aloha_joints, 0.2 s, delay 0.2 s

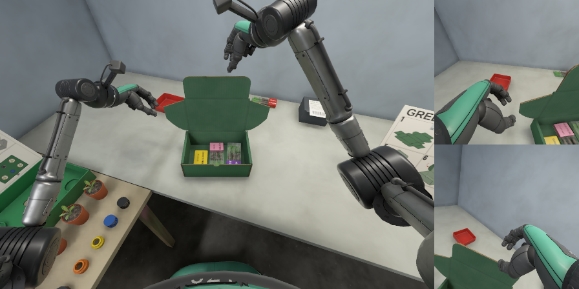R joints 54 20 -31 106 25 -85 46, 590 -66 354, 28 30 -91, 96 -5 28, 28, tips 15 25 124, 24 68 125, 6 68 125, -10 40 66, -22 39 60. L joints 30 24 -8 97 42 -72 33, 593 184 199, 9 -56 -82, -99 -15 0, 28, tips 15 -25 124, 23 -68 125, 6 -69 125, -10 -40 66, -22 -39 60. Torso joints 304. Base. Head -3 46. Camera 109 -4 576, 64 -4 -76, -5 -100 0
[0.522, 0.414, -0.137, 1.688, 0.730, -1.248, 0.578, 0.29, 0.015, -0.025, 0.124, 0.023, -0.068, 0.125, 0.006, -0.069, 0.125, -0.010, -0.040, 0.066, -0.022, -0.039, 0.060, 0.935, 0.358, -0.534, 1.858, 0.433, -1.476, 0.807, 0.29, 0.015, 0.025, 0.124, 0.024, 0.068, 0.125, 0.006, 0.068, 0.125, -0.010, 0.040, 0.066, -0.022, 0.039, 0.060, 0.304, 0.000, 0.000, 0.000, -0.052, 0.804]

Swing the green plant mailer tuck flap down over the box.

[0.522, 0.414, -0.138, 1.688, 0.730, -1.248, 0.578, 0.30, 0.015, -0.025, 0.124, 0.023, -0.068, 0.125, 0.006, -0.069, 0.125, -0.010, -0.040, 0.066, -0.021, -0.039, 0.060, 0.872, 0.373, -0.546, 1.891, 0.404, -1.441, 0.823, 0.30, 0.015, 0.025, 0.124, 0.024, 0.068, 0.125, 0.006, 0.069, 0.125, -0.010, 0.040, 0.066, -0.021, 0.039, 0.060, 0.304, 0.000, 0.000, 0.000, -0.053, 0.804]
